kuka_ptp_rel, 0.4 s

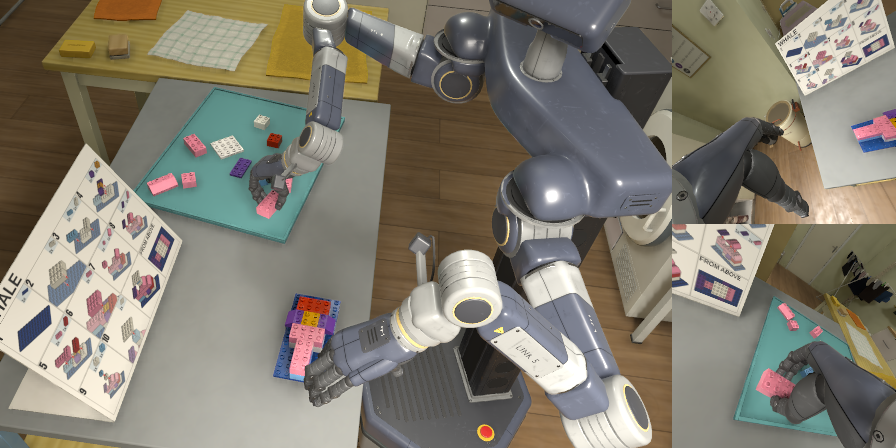R joints 25 97 -107 104 60 -91 122, 483 -128 89, 0 0 -100, 78 -62 0, 26, tips 15 25 124, 24 65 126, 6 66 125, -10 43 56, -22 42 51. L joints 89 81 -48 108 84 -96 13, 391 405 281, 0 0 -100, -100 0 0, 96, tips 15 12 123, 21 -106 124, 4 -106 125, -13 -107 122, -28 -104 102. Torso joints 548. Base. Camera 508 794 1034, -13 -66 -74, -99 13 5

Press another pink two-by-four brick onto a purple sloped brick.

R: PTP_REL {A1 -16.38, A2 -0.78, A3 0.91, A4 -5.25, A5 2.81, A6 -3.40, A7 3.01}
R: GRIP(11.4)
L: PTP_REL {A1 0.01, A2 -0.07, A3 -0.05, A4 0.10, A5 -0.06, A6 0.03, A7 0.04}
